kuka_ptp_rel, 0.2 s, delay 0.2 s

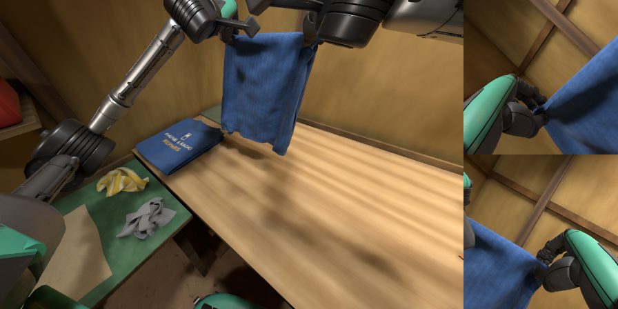R joints 112 30 -79 111 25 -84 84, 586 -7 1234, 73 8 -68, 68 -8 73, 1, tips 17 43 122, 20 61 127, 5 59 126, -13 52 122, -27 53 109. L joints 81 41 -44 103 19 -68 37, 673 193 1228, 73 12 -67, -68 11 -72, 2, tips 15 -41 123, 25 -57 126, 3 -59 127, -12 -49 122, -28 -51 109. Torso joints 226. Base. Head 17 34. Camera 148 26 1283, 70 24 -67, 29 -96 -4

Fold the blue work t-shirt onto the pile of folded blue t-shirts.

R: PTP_REL {A1 -1.28, A2 -3.50, A3 0.11, A4 -4.41, A5 -2.34, A6 3.88, A7 0.66}
R: GRIP(0.0)
L: PTP_REL {A1 -0.29, A2 0.69, A3 0.19, A4 -2.77, A5 -2.11, A6 2.23, A7 -0.67}
L: GRIP(0.0)
